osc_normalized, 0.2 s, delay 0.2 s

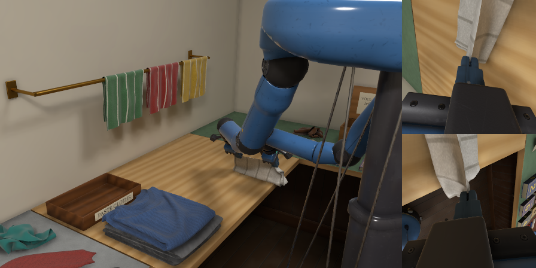R 570 -56 99, 41 -47 -79, 51 -59 62, 2. L 705 61 99, 40 -47 -79, -52 59 -62, 2. Base. Camera -800 709 769, 90 -28 -33, -29 -96 2

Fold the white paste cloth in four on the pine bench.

[-0.033, 0.037, -0.052, 0.006, 0.019, 0.001, 1.00, -0.036, 0.036, -0.054, 0.000, 0.000, 0.000, 1.00, 0.000, 0.000, 0.000]
